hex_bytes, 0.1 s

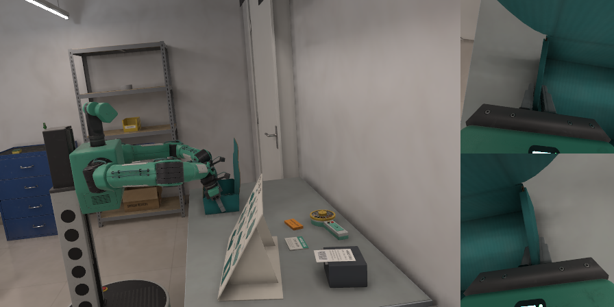R -93 625 1699, 33 94 2, 7 0 -100, 9. L -112 609 1970, 37 92 13, 7 11 -99, 15. Base. Camera 647, -2 21 98, 100 9 0

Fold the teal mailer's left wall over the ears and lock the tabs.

800800800800800800ECF8007FC8007A48057D5FE0800800800
